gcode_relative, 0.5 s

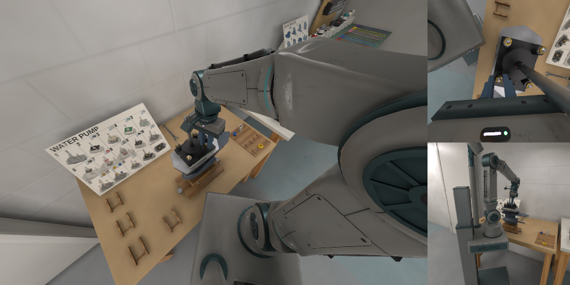R 287 234 310, -10 4 -99, 36 93 0, 19. Base. Head 9 55. Camera -5 161 739, 57 9 -82, 15 -99 0

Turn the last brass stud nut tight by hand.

G91 G1 X-0.4 Y-0.3 Z1.0 A0.0 B0.0 C-47.2 S9.4
